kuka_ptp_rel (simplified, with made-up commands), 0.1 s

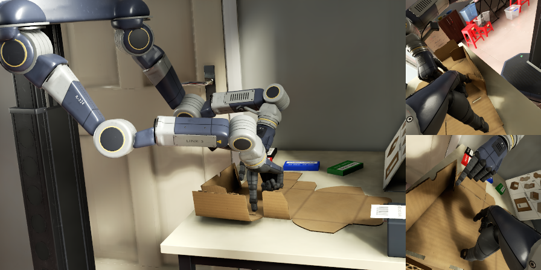R joints -19 47 -13 38 44 -69 -71, 528 110 17, 0 1 -100, 0 100 1, 51, tips 15 2 125, 16 91 126, 6 44 74, -10 40 66, -21 39 60. L joints 53 36 -50 71 65 -104 -85, 421 260 44, -15 -2 -99, -3 100 -1, 72, tips 15 12 123, 15 -105 124, 6 -44 74, -10 -40 66, -22 -39 60. Torso joints 588. Base. Camera 1125 -1115 498, -52 83 -21, 85 51 -7

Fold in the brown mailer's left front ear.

R: GRIP(35.6)
L: PTP_REL {A1 -0.01, A2 -0.27, A3 -0.22, A4 0.16, A5 -0.07, A6 -0.16, A7 -0.28}
L: GRIP(72.3)
